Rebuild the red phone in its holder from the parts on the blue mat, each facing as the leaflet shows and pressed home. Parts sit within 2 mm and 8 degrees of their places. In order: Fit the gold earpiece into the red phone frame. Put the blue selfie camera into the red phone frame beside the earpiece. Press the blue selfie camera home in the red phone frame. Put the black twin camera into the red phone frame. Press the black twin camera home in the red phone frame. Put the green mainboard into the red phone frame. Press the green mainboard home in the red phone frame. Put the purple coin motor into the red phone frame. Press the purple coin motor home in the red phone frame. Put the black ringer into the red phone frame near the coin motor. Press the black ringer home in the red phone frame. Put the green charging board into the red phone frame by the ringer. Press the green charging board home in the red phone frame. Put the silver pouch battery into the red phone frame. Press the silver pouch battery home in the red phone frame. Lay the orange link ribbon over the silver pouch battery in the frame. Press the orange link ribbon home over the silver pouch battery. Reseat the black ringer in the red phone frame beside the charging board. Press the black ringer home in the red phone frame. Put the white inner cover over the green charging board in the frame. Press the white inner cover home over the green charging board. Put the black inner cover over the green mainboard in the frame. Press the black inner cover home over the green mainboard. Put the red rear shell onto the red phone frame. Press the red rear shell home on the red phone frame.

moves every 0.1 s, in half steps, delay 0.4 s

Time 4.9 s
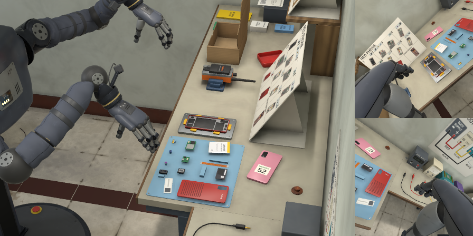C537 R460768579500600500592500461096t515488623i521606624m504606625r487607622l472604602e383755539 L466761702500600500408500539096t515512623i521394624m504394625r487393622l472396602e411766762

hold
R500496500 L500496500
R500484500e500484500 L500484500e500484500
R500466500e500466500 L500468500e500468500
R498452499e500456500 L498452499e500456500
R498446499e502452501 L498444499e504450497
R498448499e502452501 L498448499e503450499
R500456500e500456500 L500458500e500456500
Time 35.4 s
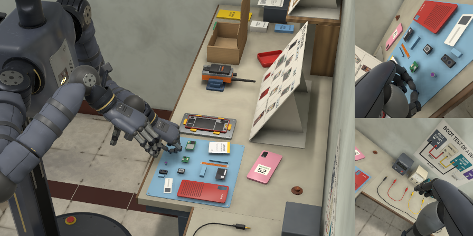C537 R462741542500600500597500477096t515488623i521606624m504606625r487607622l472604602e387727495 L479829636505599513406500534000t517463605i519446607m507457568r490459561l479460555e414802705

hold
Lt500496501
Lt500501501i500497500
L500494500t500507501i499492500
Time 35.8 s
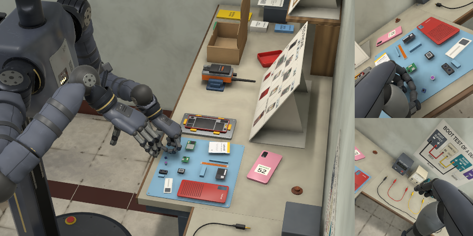C537 R462741542500600500597500477096t515488623i521606624m504606625r487607622l472604602e387727495 L478831635492597477406500534000t517462605i519448607m507457570r490459562l479460556e408800715

L500486500
L499484502503492499500t500505500i499495500
L497488501505480498500
L492492498513466498500
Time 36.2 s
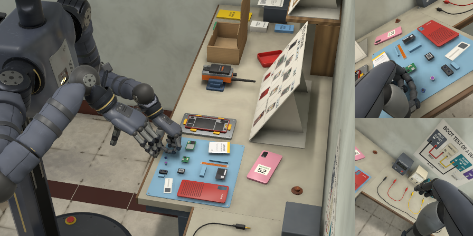C537 R462742542500600500597500477096t515488623i521606624m504606625r487607622l472604602e387727495 L478830635491597476406500534000t517462607i519444608m506457574r490460566l478461560e408799716

L489494499517456498500
L488494501519448499500e483516434
L488496501521444500500e517510450
L490498502520446501500e539506462
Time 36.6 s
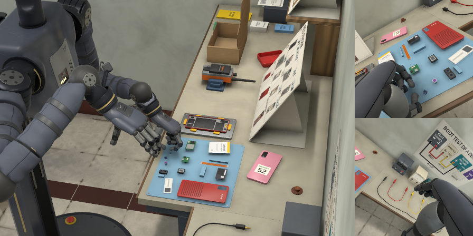C537 R463741542500600500597500477096t515488623i521606624m504606625r487607622l472604602e387727495 L478828635495598479402500521004t517467607i518439608m506457574r490460566l478461560e405802710

L493500501517452502500e537504461
L496502500512464502500
L496504498510474503500
L498502499505486503500
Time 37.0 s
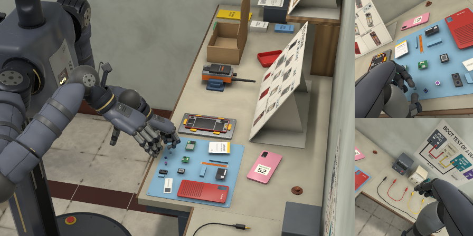C537 R462741542500600500597500477096t515488623i521606624m504606625r487607622l472604602e387727495 L475827636501600492402500482004t517467607i518439608m506457574r490460566l478461560e406804698

hold
hold
L499500502502500501500
hold
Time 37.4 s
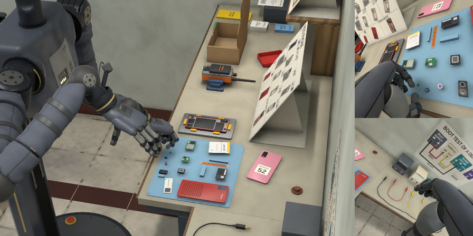C537 R462742542500600500597500477096t515488623i521606624m504606625r487607622l472604602e387727495 L474827636501600500407500462004t517467607i518439608m506457574r490460566l478461560e408805691

hold
L507508483
L513516471
L511520474
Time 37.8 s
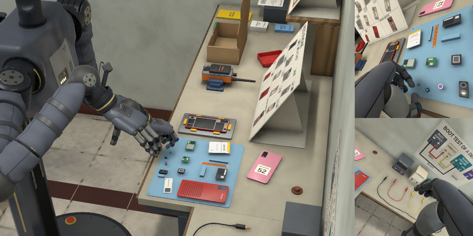C537 R462741542500600500597500477096t515488623i521606624m504606625r487607622l472604602e387727495 L474827636500600500408500462004t517467607i518439608m506457574r490460566l478461560e408805690

L506522485497500501500
L501520494
L500516500
hold
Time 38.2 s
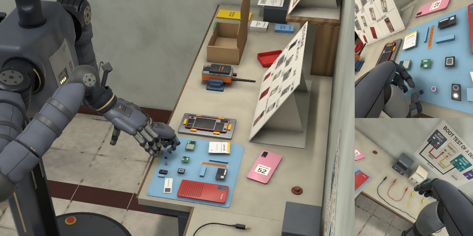C537 R463742542500600500597500477096t515488623i521606624m504606625r487607622l472604602e387727495 L476830632500600501408500462004t517467607i518439608m506457574r490460566l478461560e409805687

hold
L500500500
hold
Lt500496500i500504500
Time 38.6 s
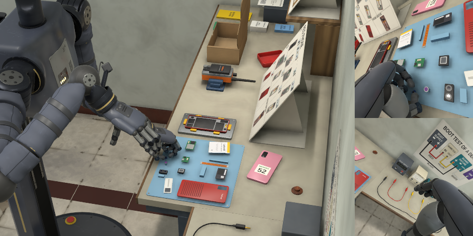C537 R462741542500600500597500477096t515488623i521606624m504606625r487607622l472604602e387727495 L477834631500600499408499462004t517467607i518439608m506457574r490460566l478461560e409805687

Lt500495500i500505500
Li501505500
Li501506500
Lt500503499i500501499
Lt500501498i500503498m500500499r500500499l501500499
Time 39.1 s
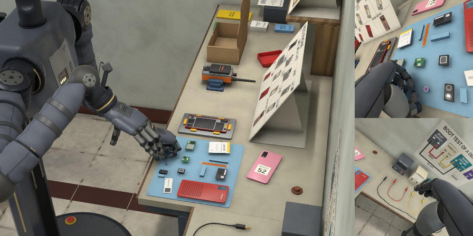C537 R462741542500600500597500477096t515488623i521606624m504606625r487607622l472604602e387727495 L477834631500600499408500462000t517464607i518442608m506457574r490460566l478461560e409805687

Lt500499498m500500497r500500497l501500497
Li501503499
Lm500500497r500500497l500500497
Lt501497499m500500497r500500497
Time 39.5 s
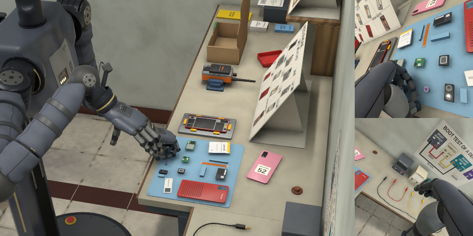C537 R462741542500600500597500477096t515488623i521606624m504606625r487607622l472604602e387727495 L477834631500600499408500462000t517465606i519445608m506457574r490460566l479461559e409805687

Ll500499498
L500498500m500499498r499499498
L500488500e509500500
L502476501500502500500
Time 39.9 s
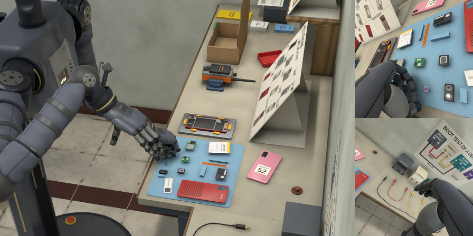C537 R462741542500600500597500477096t515488623i521606624m504606625r487607622l472604602e387727495 L477834631500600499408500462000t517465606i519446608m506457570r491460562l479461556e409805687

L506472506500514500500
L515474510500528500500
L530478520500544500500
L546482529500556500500
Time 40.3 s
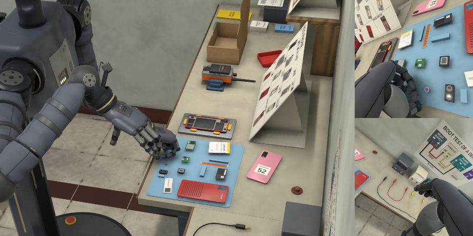C537 R462741542500600500597500477096t515488623i521606624m504606625r487607622l472604602e387727495 L477831631500600499407500462000t518465606i519446608m506456568r490459560l479460555e410805687

L555486536500562500500e555478593
L559488538500566500500e561466598
L559490538498566499500e559456597
L561494539498566499500
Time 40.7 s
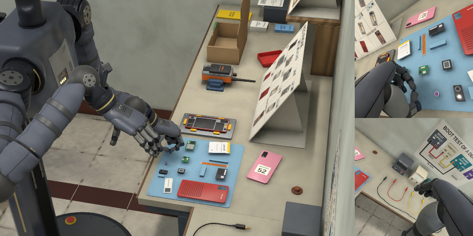C537 R462741542500600500597500477096t515488623i521606624m504606625r487607622l472604602e387727495 L484826636500600500400500498000t518465606i519446608m506456568r490459560l479459555e416803698

L561496539500568500500
L562498540499568502500
L562498540497566501500
L562500540497566501500
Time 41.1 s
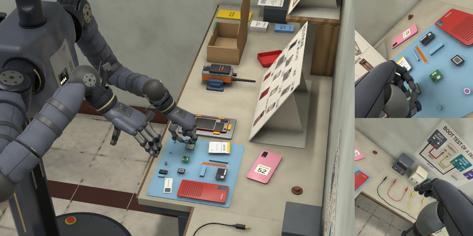C537 R462741542500600500597500477096t515488623i521606624m504606625r487607622l472604602e387727495 L495824643500600500408500540000t518465606i519446608m506456568r490459560l479459555e429795718

L562502540498566499500
L562504540500566500500
L561506539500566500500
L559508538497566501500
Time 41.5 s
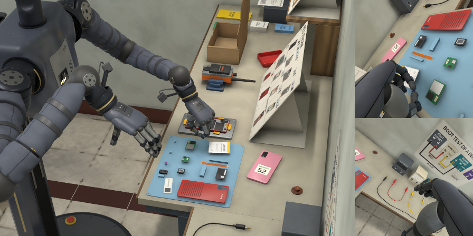C537 R462741542500600500597500477096t515488623i521606624m504606625r487607622l472604602e387727495 L510824652500600501444499583000t518465606i519446608m506456568r490459560l479460555e443781730

L549510531497560501500
L538510522498552499500
L522510514501540498500
L511510508501528498500
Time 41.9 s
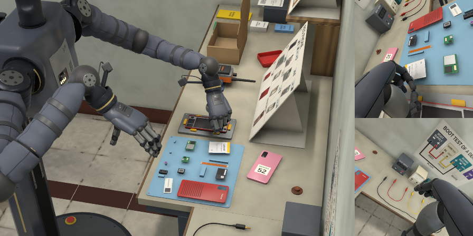C537 R462741542500600500597500477096t515488623i521606624m504606625r487607622l472604602e387727495 L522825660500600500483500598000t518465606i519446608m506456568r490459560l479460555e455773727

L504506505500516500500
hold
L500500500
hold
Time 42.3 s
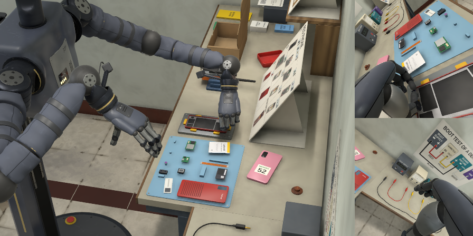C537 R463741542500600500597500477096t515488623i521606624m504606625r487607622l472604602e387727495 L528828663500600499515501599000t518465606i519446608m506456568r490459560l479460555e464771718

L498502499
L498506499501498498500
L500512500
L500510500
L500506500
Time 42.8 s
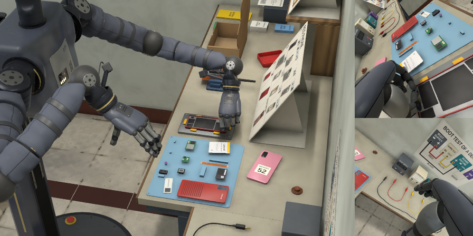C537 R462741542500600500597500477096t515488623i521606624m504606625r487607622l472604602e387727495 L528828663500600499516501599000t518465606i519446608m506456568r490459560l479460555e464770717

hold
hold
hold
Lt500499499i500502499
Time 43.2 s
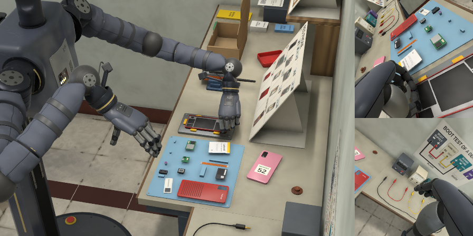C537 R463741542500600500597500477096t515488623i521606624m504606625r487607622l472604602e387727495 L528830663500600500515500599000t518465606i519446608m506456568r490459560l479460555e464771717

Lt500501500i500501500
Lt500502500i500498500
Lt500503500i500496500
Li499493500m500500502r500500501l500500501
Lt500500501m500501503r500500502l500500502
Lt500499500i499495500
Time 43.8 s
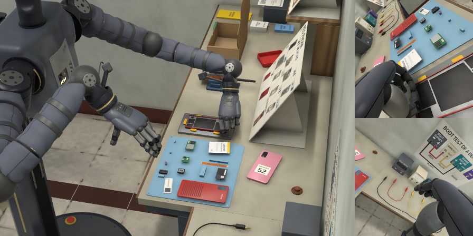C537 R462741542500600500597500477096t515488623i521606624m504606625r487607622l472604602e387727495 L528830663500600500515500599000t517466606i519446608m506456568r490459560l479460555e464771717

Lt500499500m500500502r500500502
L500496500l500501501
L502488505m500500502r500500502l501501502
L501486507i500501500m500500502r500500502l501501502
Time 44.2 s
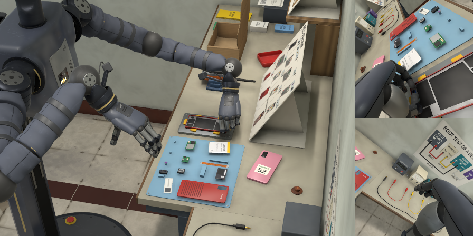C537 R463741542500600500597500477096t515488623i521606624m504606625r487607622l472604602e387727495 L528830663500600500515500599004t517467607i519440607m506457570r490459562l478460556e464771717

Lm500500502
Lr500500501l500500501
Lm500500501l500500501
Lr500500501
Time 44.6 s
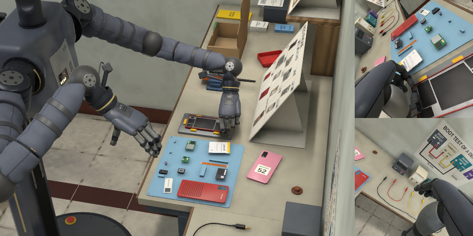C537 R463741542500600500597500477096t515488623i521606624m504606625r487607622l472604602e387727495 L528828664500600500515500599005t517467606i518438608m506457573r490459565l479461558e464771718

L502504492502506501500
L503510477502516501500
L502514474500518500500
L501514485
L499510497
L499508502
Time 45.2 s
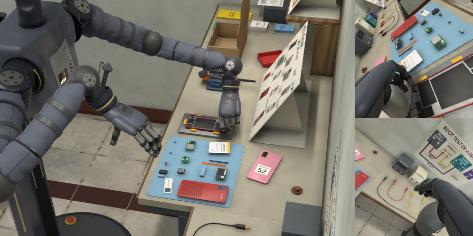C537 R462741542500600500597500477096t515488623i521606624m504606625r487607622l472604602e387727495 L528828663500600500518500598004t517467606i518439608m506457574r490460566l479461560e466770715

L499510502
hold
Lt500502502
hold
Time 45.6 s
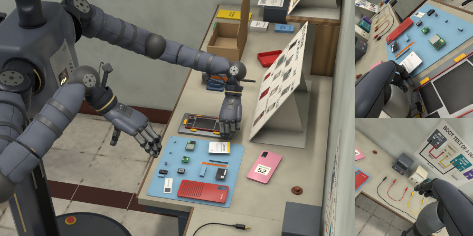C537 R462741542500600500597500477096t515488623i521606624m504606625r487607622l472604602e387727495 L528831660500600500524500597004t517466606i518439608m506457574r490460566l479461560e467770712

Lt500502503
L500502500t500511503i499492500
L500490500t499514504
L491482495500492500500t499514503
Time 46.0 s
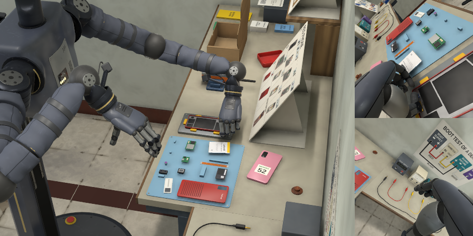C537 R462741542500600500597500477096t515488623i521606624m504606625r487607622l472604602e387727495 L528831660500600500524500597004t518466605i518439608m506457574r490460566l479461560e467770712

L479474484500480500500t499505500i499498500
L460476469500464500500t500498498
L440480455500452500500t500496498
L428486444500444500500t500496499
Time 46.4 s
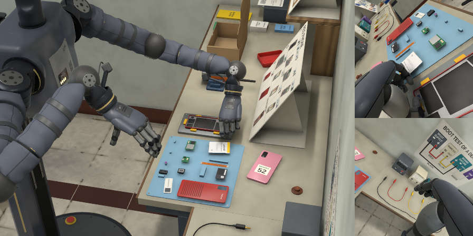C537 R463742542500600500597500477096t515488623i521606624m504606625r487607622l472604602e387727495 L527828659500600501520499598022t517480609i517431608m506457574r490460566l479461560e466771713

L424490439500438500500
L421494435497434501500
L421496435497434501500e445546498
L421498435500436500500
